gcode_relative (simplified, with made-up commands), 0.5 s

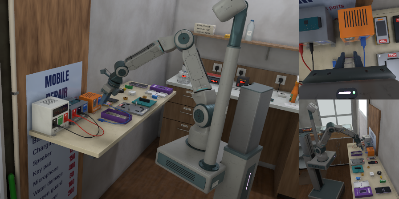R 587 215 980, 39 15 -91, 34 -94 -1, 27. Camera -595 1188 1548, 62 -71 -33, -72 -68 12

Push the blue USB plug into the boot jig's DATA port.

G91 G1 X-56.6 Y47.5 Z-5.6 A0.2 B-0.2 C-0.8 S26.8
